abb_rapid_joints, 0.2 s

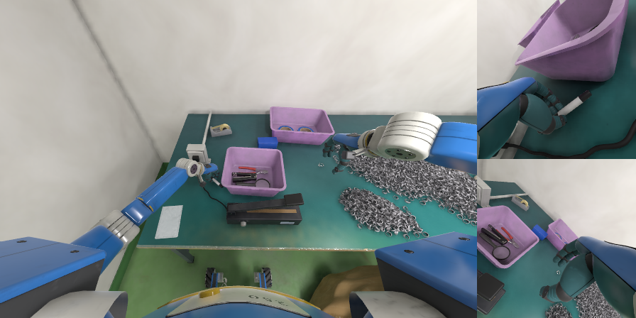R joints 36 102 -39 137 64 -57 63, 462 -300 363, 0 1 -100, 100 0 0, 54, tips 15 12 124, 21 81 125, 4 82 125. L joints 29 26 -35 68 49 -44 -18, 619 139 32, 0 0 -100, -78 62 0, 10, tips 16 -36 123, 21 -60 124, 5 -62 124. Torso joints 716. Base. Head 0 49. Camera 131 -1 754, 66 0 -75, 0 -100 0
T_ROB_R: MoveAbsJ [36.1,102.1,-38.5,137.5,63.5,-56.8,63.0], vmax, fine, tool0;
T_ROB_R: g_MoveTo 54.3;
T_ROB_R: Set_thumb [15.2,12.3,124.1];
T_ROB_R: Set_index [20.8,81.4,125.3];
T_ROB_R: Set_middle [4.2,81.7,125.0];
T_ROB_L: MoveAbsJ [29.1,26.4,-34.9,67.8,49.2,-44.3,-17.6], vmax, fine, tool0;
T_ROB_L: g_MoveTo 9.7;
T_ROB_L: Set_thumb [15.6,-36.2,122.9];
T_ROB_L: Set_index [21.2,-60.0,124.1];
T_ROB_L: Set_middle [4.5,-61.9,124.4];
Set_torso [716.5];
Set_base [0.0,0.0,0.0];
Set_head [0.1,48.7];

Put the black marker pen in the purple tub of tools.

T_ROB_R: g_MoveTo 54.5;
T_ROB_R: Set_thumb [15.2,12.0,123.9];
T_ROB_R: Set_index [20.8,82.1,125.1];
T_ROB_R: Set_middle [4.3,81.6,125.0];
T_ROB_L: MoveAbsJ [29.1,27.2,-34.6,69.1,49.3,-45.3,-17.0], vmax, fine, tool0;
T_ROB_L: g_MoveTo 0.0;
T_ROB_L: Set_thumb [15.7,-42.4,120.7];
T_ROB_L: Set_index [21.0,-55.3,122.5];
T_ROB_L: Set_middle [4.5,-60.5,124.0];
Set_base [0.2,0.1,0.0];
